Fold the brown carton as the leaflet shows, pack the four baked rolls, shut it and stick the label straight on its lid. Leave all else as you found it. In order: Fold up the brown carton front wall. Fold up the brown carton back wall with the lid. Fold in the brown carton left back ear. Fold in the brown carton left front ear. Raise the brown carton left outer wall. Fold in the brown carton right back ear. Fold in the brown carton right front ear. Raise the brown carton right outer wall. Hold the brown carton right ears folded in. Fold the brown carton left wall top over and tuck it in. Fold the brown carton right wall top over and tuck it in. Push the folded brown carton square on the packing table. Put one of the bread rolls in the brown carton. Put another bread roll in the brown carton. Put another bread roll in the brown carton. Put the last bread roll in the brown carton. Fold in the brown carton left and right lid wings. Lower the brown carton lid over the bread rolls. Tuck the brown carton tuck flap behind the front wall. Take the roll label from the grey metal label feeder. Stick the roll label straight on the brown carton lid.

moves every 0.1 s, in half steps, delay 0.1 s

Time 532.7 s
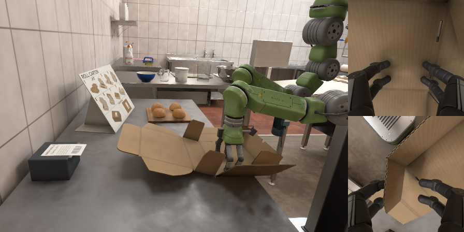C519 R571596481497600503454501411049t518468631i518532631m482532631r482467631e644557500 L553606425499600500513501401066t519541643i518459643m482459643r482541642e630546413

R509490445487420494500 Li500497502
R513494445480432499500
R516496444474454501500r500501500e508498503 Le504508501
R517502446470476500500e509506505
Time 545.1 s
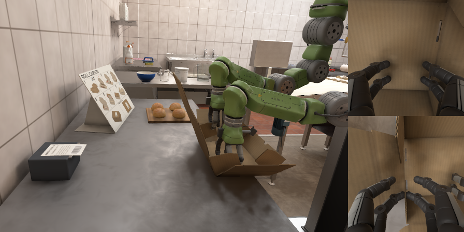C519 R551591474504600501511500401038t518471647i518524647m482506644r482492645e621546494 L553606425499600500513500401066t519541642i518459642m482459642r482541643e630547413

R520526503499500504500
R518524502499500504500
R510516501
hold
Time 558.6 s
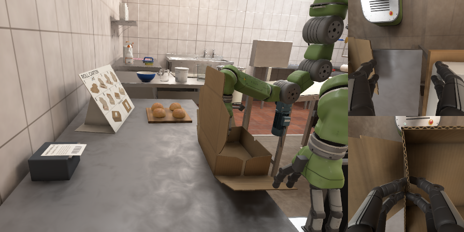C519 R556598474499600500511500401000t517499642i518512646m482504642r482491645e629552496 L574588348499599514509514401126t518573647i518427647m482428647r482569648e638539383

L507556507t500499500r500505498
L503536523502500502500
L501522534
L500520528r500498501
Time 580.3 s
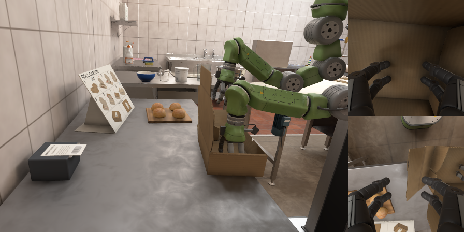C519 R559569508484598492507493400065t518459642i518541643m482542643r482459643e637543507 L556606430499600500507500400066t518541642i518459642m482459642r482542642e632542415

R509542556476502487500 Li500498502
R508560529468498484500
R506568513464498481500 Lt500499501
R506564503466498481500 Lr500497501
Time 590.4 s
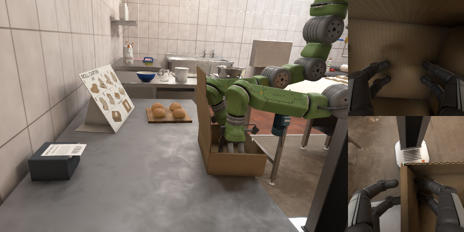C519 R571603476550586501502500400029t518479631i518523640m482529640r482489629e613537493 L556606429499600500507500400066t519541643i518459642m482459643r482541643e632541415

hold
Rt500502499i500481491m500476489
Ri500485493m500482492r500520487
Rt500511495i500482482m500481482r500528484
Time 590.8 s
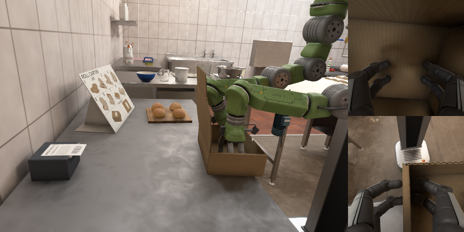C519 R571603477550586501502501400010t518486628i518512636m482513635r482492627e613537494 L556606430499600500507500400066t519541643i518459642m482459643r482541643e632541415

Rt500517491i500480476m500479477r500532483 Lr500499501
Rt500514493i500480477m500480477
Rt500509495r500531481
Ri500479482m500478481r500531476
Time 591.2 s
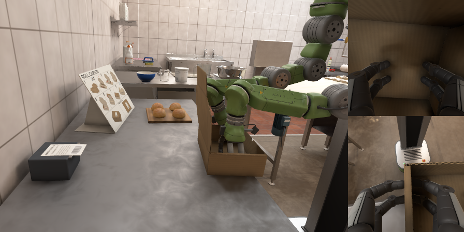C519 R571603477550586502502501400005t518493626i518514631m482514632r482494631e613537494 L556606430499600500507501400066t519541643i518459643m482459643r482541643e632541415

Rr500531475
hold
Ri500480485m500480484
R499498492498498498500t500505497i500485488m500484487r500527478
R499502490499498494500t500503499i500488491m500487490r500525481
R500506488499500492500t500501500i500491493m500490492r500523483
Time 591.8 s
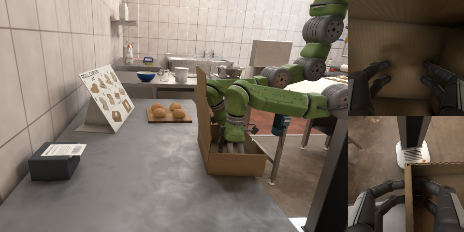C519 R571603477551586502502501400005t518494626i518514631m482515631r482494631e613537493 L556606430499600500507500400066t519541643i518459643m482459643r482542643e632541415

R500510488497500492500t500500501i500492495m500492495r500522485
R499512490497498494500i500491493m500491493r500518491
R501512494499498494500i500492494m500492494 Lr500497500
R503512496i500494495m500493496r500517491
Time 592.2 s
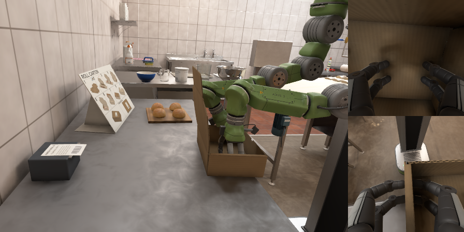C519 R570604476555584502501501400005t518493627i518514630m482515629r482494631e609536493 L556606430499600500507501400068t519541643i518457643m482459643r482542643e632541415

R503510496t501500500
Rr500517491 Li500496501
Rm500494497
Ri500495497 Lt500499500i500497502
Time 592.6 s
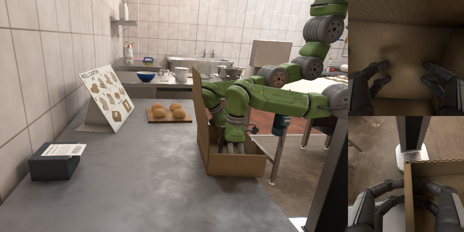C519 R570604476555584502501501400006t519492627i518514629m482515629r482494631e609536492 L556606430499600501507501400068t519541643i518457643m482459643r482541642e632541415

Rt499500500
hold
R503510496499498494500 Li500498502r500497501
R503514496 Li500498501
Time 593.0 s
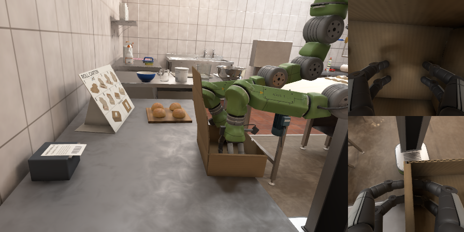C519 R570605476555584502501501400006t518492627i518514629m482515628r482494631e609536492 L556606430499600501507501400068t519541643i518457643m482459643r482542642e632541415

R503516496499498494500
Rr500516491 Li500499501
R504514497
hold
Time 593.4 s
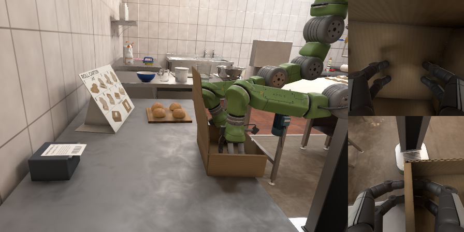C519 R570605476554584501502500400006t518492627i518514628m482515628r482494632e609537493 L556606430499600501507501400068t519541643i518457643m482459643r482541643e632541415

Li500500501r500496500
hold
R498502498500500500500 Li500501501
hold
R498502498 Lt500501500
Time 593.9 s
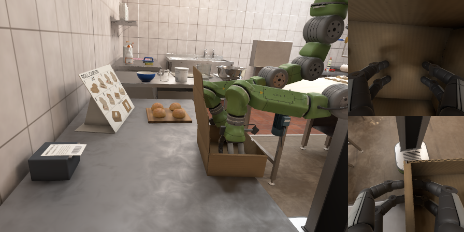C519 R570605476553585501501500400006t518492627i518514628m482515628r482494632e610537493 L556606430499600501507501400068t519540642i518457643m482459643r482541642e632541415

Li500502501
Lr500496501
R500500500500500500500 Li500503502
hold
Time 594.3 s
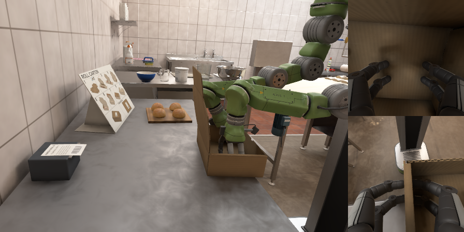C519 R570605476554584501501501400006t518492627i518514628m482515629r482494632e610537493 L556606430499600501507501400068t519541642i518457642m482459643r482541642e632541415

hold
Li500504501
R500500500500500500500
hold
Li500505501
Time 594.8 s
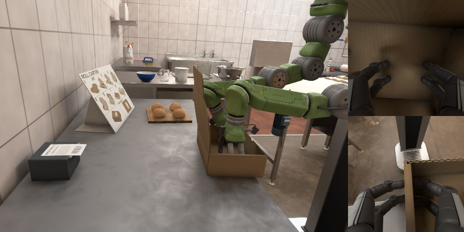C519 R570605476553585501501501400007t518492627i518515628m482516629r482495632e610537493 L556606430499600501507501400068t519541642i518457643m482459643r482541643e632541415

hold
Rt500499501i500495498m500494498r500514492
Rt500493504i500502502m500501502r500503498 Li500506501
Rt500481508i500514507m500513507r500482505
Rt500474509i500521509m500521509r500468506
Ri500520507m500521507r500467505
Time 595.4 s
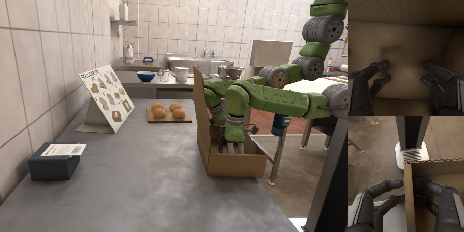C519 R570604476553585501501501400018t518484632i518518631m482519632r482493633e610537493 L556606430499600501507501400068t519541642i518457643m482459643r482542643e632541415

Rm500512503r500480502 Li500507501r500495501
Ri500505501m500510502 Li500507500
Rm500509502
Rm500510502 Li500507500
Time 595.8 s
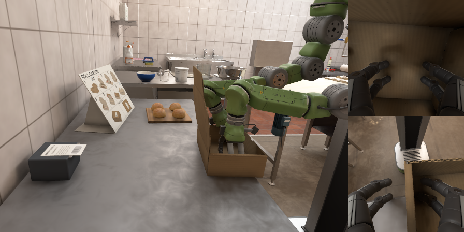C519 R570604476553585501501500400057t518464638i518537638m482534637r482462638e610537493 L556606430499600500507501400068t519541642i518458643m482459643r482542643e632541415

Li500507500r500494500
Rt500498501m500509503
R503502496502500502500m500509503 Li500507501
R509498495501498510500 Li500507501
R513488496500498518500m500508502e548506504 Le502508500
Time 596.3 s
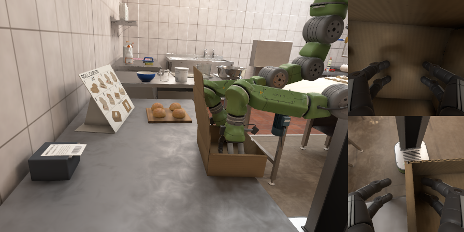C519 R570604476552585501501500400058t518463638i518538638m482537637r482462638e611537493 L556606430499600500508500400067t519541642i518459642m482459643r482541642e632541415

R510468497501498524500
R503446496500498530500m500497499
R498434498500500532500m500494499 L508516497
R494426499499500534500m500494499 L506514497t500499501
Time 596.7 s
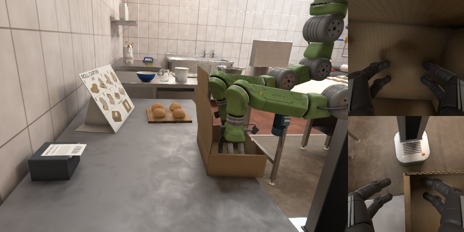C519 R571598475536593501502500400059t518462639i518538638m482544640r482462638e623538495 L556606430499600501507501400067t519541642i518459643m482459643r482541642e632541415

R492422499499500536500m500496499 L501514496498500502500
R492420501499498536500 L493514495497498504500r500495501
R488418517499496538500 L479514493497496506500t499500500
R484418530499494540500 L463516491499496508500r500502500
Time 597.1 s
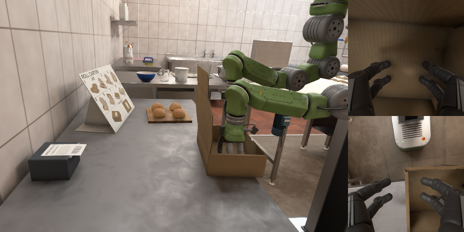C519 R569583475512599500502500400059t518462639i518538638m482538638r482462638e634538497 L555606430498600500508500400064t519541643i518460642m482459643r482538643e632541415

R481414536497494540500e546490518 L451516489499494508500r500504500e488506500
R479416536497492540500 L445516489499492508500i500500502e466496501
R479414538499492540500 L443516490499492508500i500497502r500503500e461484503
R479416538499492540500 L445516491499492510500i500495502
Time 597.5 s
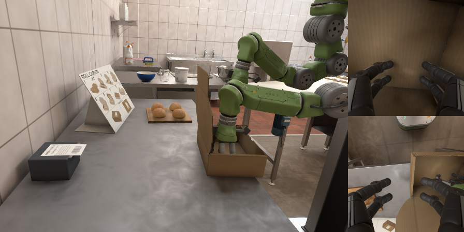C519 R564562483478598497507499400059t518462639i518538638m482538638r482462638e644537501 L545606428493600499513500401058t518540642i518467642m482459643r482539643e625540415

R479416536497492540500 L451518489499492510500t500501501i500493502
R482426532497494536500 L459518491499494510500i500492502
R489454519499496522500 L471520494499496510500t500502501i500491502
L482514496499498508500i500491502
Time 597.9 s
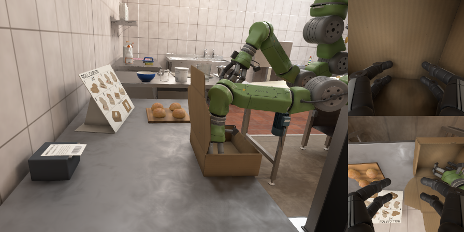C519 R560544491451587493513500401059t518462639i518538638m482538638r482462638e648540503 L534605427488599498517500402060t518540642i518464642m482460643r482541643e617536416

L494490497t499502502i500492503m500498500
L501462496i500491503
L508428499501500504500i500496501
L520410503t501499499i500502498
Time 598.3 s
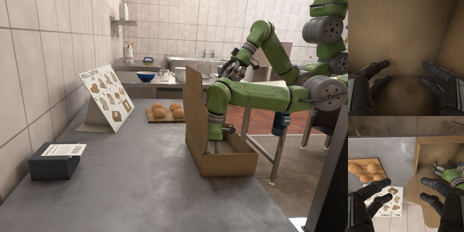C519 R559542491448585493514500401059t518462639i518538638m482538638r482462638e648540503 L532604426486599497518500402069t518542644i518457644m482459643r482541643e617535416

R508496501500500502500 L526404503i500504498
L527406497
L534416474500500502500
L539426447497500506500
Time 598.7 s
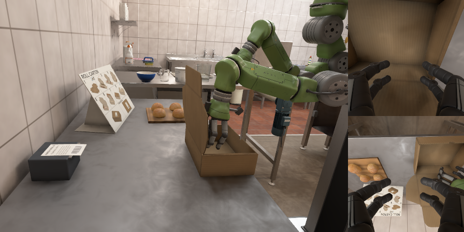C519 R559542491448585493514500401059t518462639i518538638m482538638r482462638e649540503 L536583426483599498518501402067t519541643i518458643m482459643r482541643e622531415

L546434423497502510500
L550440412498502512500e555514467
L553444408498502512500
L553444406496502512500
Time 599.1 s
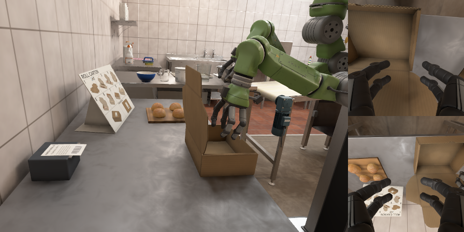C519 R559542491448585493514500401059t518462639i518538638m482538638r482462638e648540503 L544568412476597497517501402066t519541643i518459643m482459643r482541643e633531409

L551444408496502514500
L548444410496502514500
L551444408496502512500
L551446408496502512500
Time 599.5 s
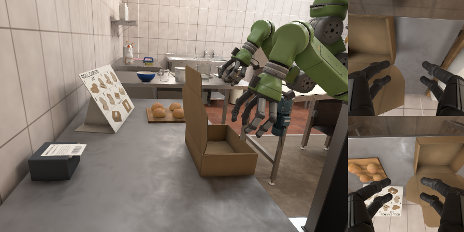C519 R559542491448585493514500401059t518462639i518538638m482538638r482462638e648541503 L555556392465594496515501401066t519541643i518459643m482459643r482541643e644533403

L551446408496502512500
L550444410496500514500
L550444410496500514500
L545450419496502512500
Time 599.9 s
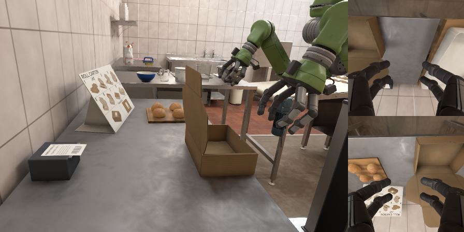C519 R559542491448585493514500401059t518462639i518538638m482538638r482462638e648541503 L565544372456590495514501401066t519541643i518459643m482459643r482541643e652531399

L527470451
L510490483498500502500
hold
hold
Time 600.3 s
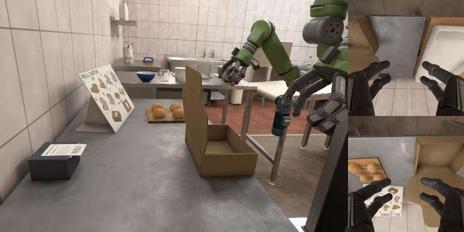C519 R559542491448585493514500401059t518462639i518538638m482538638r482462638e648541503 L571537361451587494513500401066t519541643i518459643m482459643r482541643e653530396

hold
hold
R504498501 L504496501
hold
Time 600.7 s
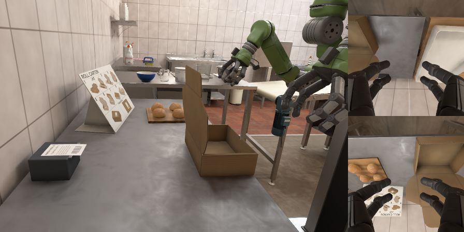C519 R559542491448585493514500401059t518462639i518538638m482538638r482462638e648541503 L571537361451587493513500401066t519541643i518459643m482459643r482541643e653530396

L504498501
hold
hold
R506504497i500501501m500501501r500499501
R524528469501500492500t500494507i500507508m500506508r500494508
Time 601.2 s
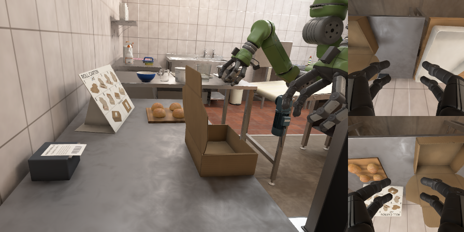C519 R559542491448585493514500401059t518462639i518538638m482538638r482462638e648541503 L571537361451587493513500401066t519541643i518459643m482459643r482541643e654530396

R542556439502500484500t500490507i500512508m500512508r500489508
R550568424502502482500t500485506i500514506m500514506r500486506
R551568422502502482500
R551570422503500480500
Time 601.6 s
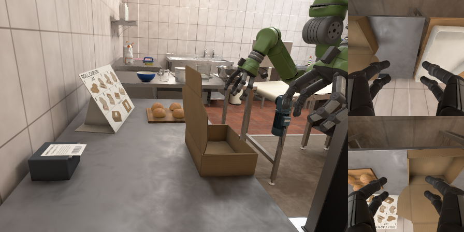C519 R566552480456589495513501401081t518452646i518549646m482549646r482451646e652543503 L571537361451587493513500401066t519541643i518459643m482459643r482541643e654530396

R550570424501498480500
R548570426500500482500
R546570429500500484500
R536572438500500486500
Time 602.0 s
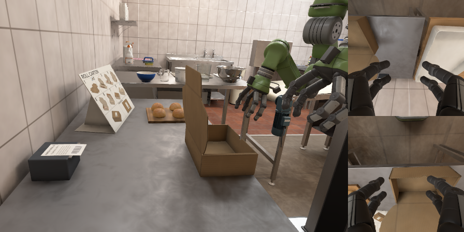C519 R578570462470595497513501401092t518446646i518554647m482554647r482446647e654546501 L571537361451587493513500401066t519541643i518459643m482459643r482541643e654530396

R523574449499500490500
R511576461e497524494
R502576470498498498500
R499574474
